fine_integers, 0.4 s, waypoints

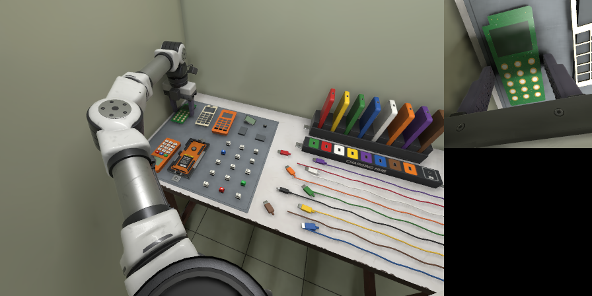R 920 -34 18, 0 0 -100, -57 -82 0, 63. Base. Camera 247 -20 513, 66 -17 -74, -25 -97 0
92039,-3446,1787,30007,-9302,45,6316,0,0,0

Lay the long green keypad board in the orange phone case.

92039,-3446,2187,30001,-9307,45,4716,-22,-42,0
